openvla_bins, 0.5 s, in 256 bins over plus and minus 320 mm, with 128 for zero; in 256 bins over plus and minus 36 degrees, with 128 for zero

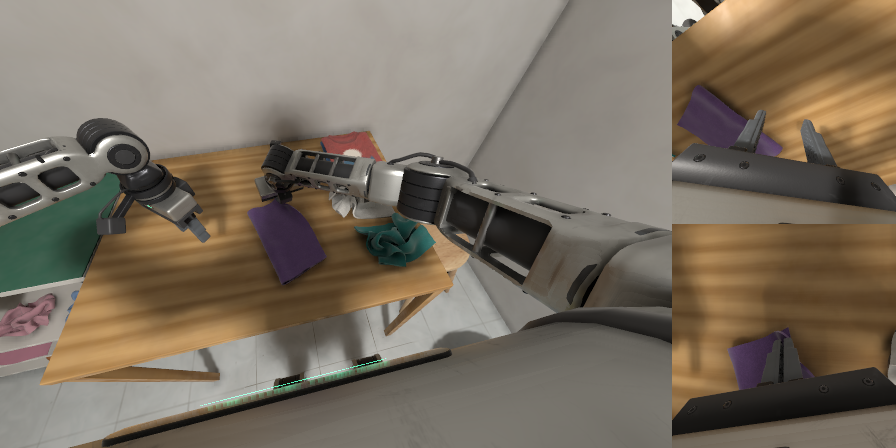R -163 -81 655, -24 19 95, 89 -34 30, 3. L -306 14 481, 0 58 82, -89 -38 27, 50. Base. Head -12 55. Camera 542, 0 -57 -82

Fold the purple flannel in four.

117 128 114 128 128 128 5 128 128 128 128 128 128 116 128 128 128 128 128
